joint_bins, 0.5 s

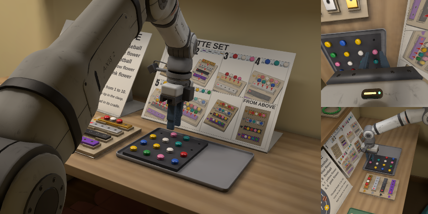R joints -36 55 62 0 63 101, 625 406 53, -1 0 -100, 91 42 -1, 29. Torso joints 443. Camera -9 -343 419, 58 75 -31, 80 -59 8

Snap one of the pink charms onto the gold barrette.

129 130 128 128 125 127 66 128
